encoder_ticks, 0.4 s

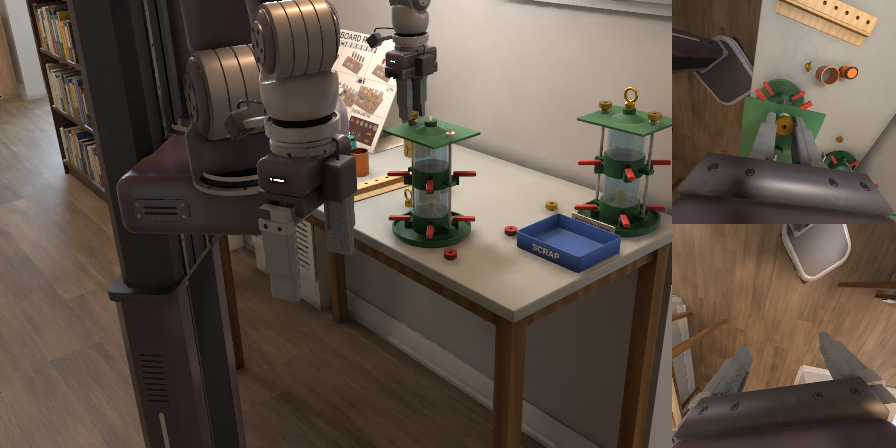R joints 58 -13 33 123 1 38 -38, 190 -393 331, 0 0 -100, 34 94 0, 94. L joints 54 16 19 129 0 17 -95, 221 409 245, 0 0 -100, 66 75 0, 25. Torso joints 809. Base. Camera 345 -1055 686, -18 89 -42, 98 17 -6
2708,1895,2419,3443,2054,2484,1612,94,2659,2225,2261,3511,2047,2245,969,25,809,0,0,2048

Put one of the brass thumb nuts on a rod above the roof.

2708,1896,2419,3443,2054,2484,1612,94,2657,2221,2268,3509,2042,2243,402,13,809,0,0,2048
